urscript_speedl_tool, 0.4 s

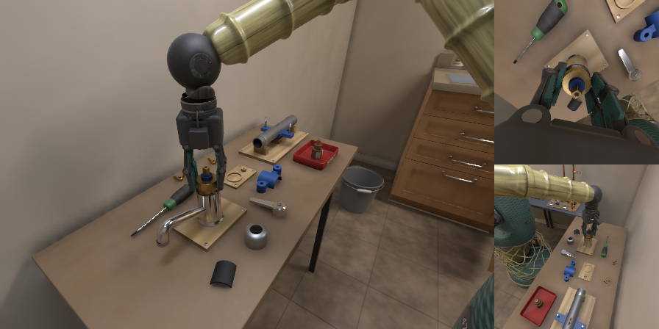R -86 290 425, 0 100 1, 100 0 4, 45. Camera 1199, 0 52 86, 100 0 0

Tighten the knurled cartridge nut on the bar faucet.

speedl(in_tool([0.000, -0.001, 0.001, -0.01, -0.01, 2.16]), a=5)
rq_move(175)
